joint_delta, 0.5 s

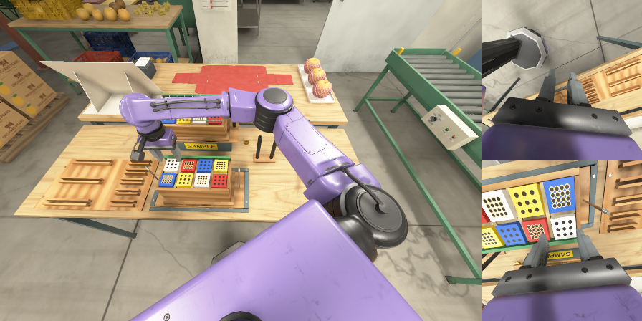R joints 93 12 90 77 -52 -111 131, 525 17 189, 0 0 -100, 49 87 0, 55. L joints 129 99 84 131 3 -164 41, 310 385 322, 0 0 -100, 94 35 0, 26. Torso joints 770. Base. Head -31 57. Camera 111 -35 665, 47 -28 -83, -51 -86 0

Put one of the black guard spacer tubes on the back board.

R499671558653550416304483 L500501500500500500500500 B500500500
